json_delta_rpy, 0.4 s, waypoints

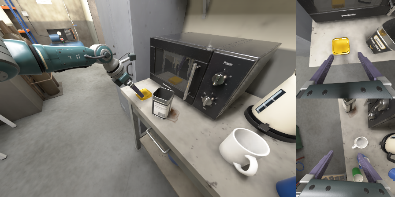R 351 -9 1144, -2 16 -99, 98 -19 -5, 80. L 346 431 925, 52 0 -86, -1 -100 0, 80. Camera 150 68 1218, 45 62 -64, 80 -59 0

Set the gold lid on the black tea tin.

{"left": {"position": {"x": 8.3, "y": 18.3, "z": -38.5}}}
